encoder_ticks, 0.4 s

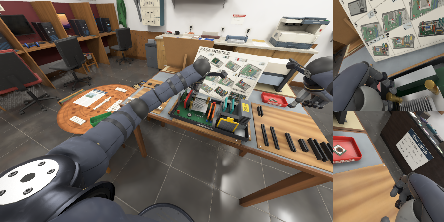R joints 98 24 -95 42 -119 84 -106, 747 -343 921, 0 1 -100, 56 -83 0, 25, tips 17 19 106, 16 75 108, 6 44 74, -10 40 66, -21 39 60. L joints 71 15 -50 74 27 -95 52, 697 124 889, 1 1 -100, -96 -28 -1, 0, tips 5 -37 125, 25 -56 125, 7 -45 69, -10 -42 62, -21 -41 56. Torso joints 545. Base. Camera 124 36 1263, 66 32 -68, 44 -90 0
3167,2324,970,2529,693,3005,844,25,17,19,106,16,75,108,6,44,74,-10,40,66,-21,39,60,2858,2217,1485,2889,2353,963,2636,0,5,-37,125,25,-56,125,7,-45,69,-10,-42,62,-21,-41,56,545,0,0,2048

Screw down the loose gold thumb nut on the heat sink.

3167,2323,970,2529,693,3005,844,25,17,19,106,16,75,108,6,44,74,-10,41,65,-21,39,60,2858,2217,1485,2889,2352,964,2635,8,12,-30,124,19,-64,125,7,-45,68,-10,-42,61,-21,-41,55,545,0,0,2048
